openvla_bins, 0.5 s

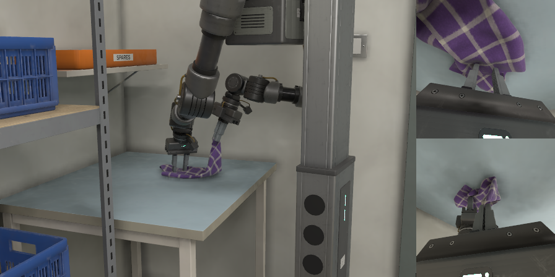R 31 -3 1762, -37 92 15, 64 36 -68, 2. L -107 113 1811, -9 90 42, -94 6 -34, 30. Base. Camera 1236, -1 -98 -18

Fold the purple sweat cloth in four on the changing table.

128 128 128 128 128 128 2 128 128 128 128 128 128 56 128 128 128
